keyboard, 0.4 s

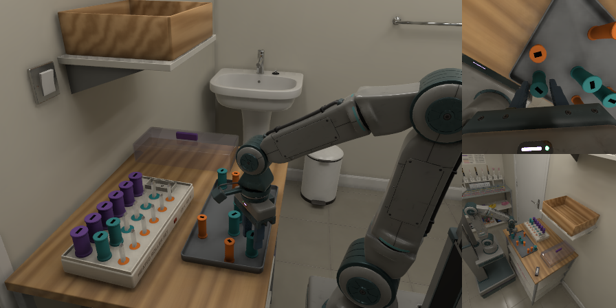R 57 574 664, 0 100 0, -46 0 89, 40. Base. Camera 1450, 0 46 89, 100 -1 0

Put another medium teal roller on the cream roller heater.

> f1 l1 x13
